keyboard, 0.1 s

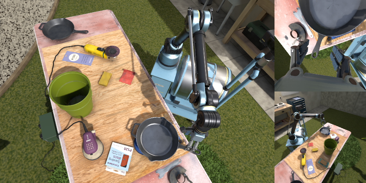R 370 920 208, -2 99 -17, 25 17 95, 83. Camera 1082, 7 87 49, 100 -8 0

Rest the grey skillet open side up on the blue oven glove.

> d1 r7 w8 k4 z7
